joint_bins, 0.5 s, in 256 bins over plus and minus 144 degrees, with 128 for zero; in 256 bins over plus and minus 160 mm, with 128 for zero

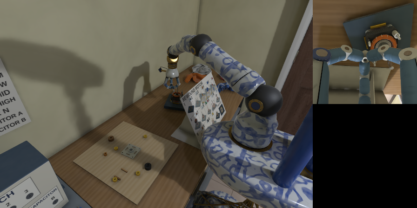R joints 17 62 -24 57 23 65 75, 600 -295 143, 0 -1 -100, -42 -91 1, 7, tips 0 -11 132, 10 6 132, -10 5 132. Torso joints 590. Base. Camera 65 635 681, 49 -69 -53, -82 -58 0

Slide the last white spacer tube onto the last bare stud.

129 130 128 127 128 127 128 0 128 128 128 128 128 128 128 128 128 128 128 128 128
